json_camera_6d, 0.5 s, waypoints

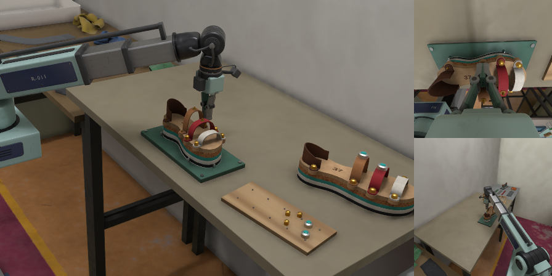R 0 -67 1551, -7 87 48, 60 42 -68, 0. Base. Camera 795, 7 -87 -48
{"arm": {"position": [0.000, -0.067, 1.551], "rotation": [0.794, -0.242, 0.558, 0.604, 0.421, -0.677], "gripper": 0.000}, "base": [0.000, 0.000, 0.000]}

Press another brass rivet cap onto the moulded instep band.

{"arm": {"position": [0.041, -0.072, 1.475], "rotation": [0.772, -0.258, 0.581, 0.632, 0.411, -0.657], "gripper": 0.024}, "base": [0.000, 0.000, 0.000]}
